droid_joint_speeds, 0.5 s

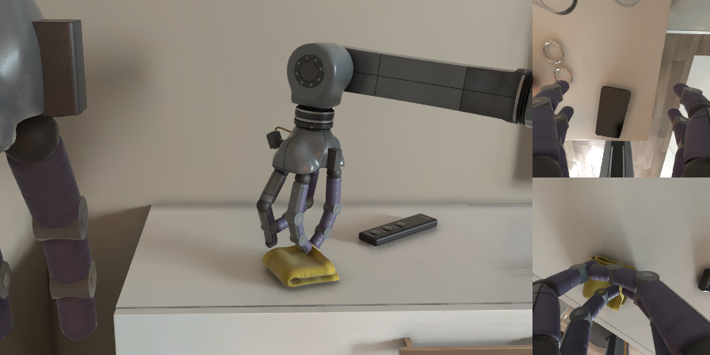R joints -38 65 51 76 -108 91 -73, 404 -754 51, 8 1 -100, -76 -65 -7, 0, tips 22 -43 176, 22 -32 153, -22 8 178, -22 -11 178. L joints 102 24 -89 77 -81 98 -36, 617 -13 276, 0 0 -100, 0 -100 0, 151, tips 22 88 176, 22 -88 176, -22 -88 176, -22 88 176. Torso joints 560. Camera 513 212 444, -5 -95 -29, -100 5 1

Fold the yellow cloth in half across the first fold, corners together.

[-0.01, 0.01, -0.01, 0.01, -0.01, 0.01, -0.02, 1.00, 0.000, -0.020, -0.001, 0.000, 0.000, 0.000, 0.000, 0.000, 0.000, 0.000, 0.000, 0.000, 0.00, 0.00, 0.00, 0.00, 0.00, 0.00, 0.00, 0.00, 0.000, 0.000, 0.000, 0.000, 0.000, 0.000, 0.000, 0.000, 0.000, 0.000, 0.000, 0.000, 0.000]
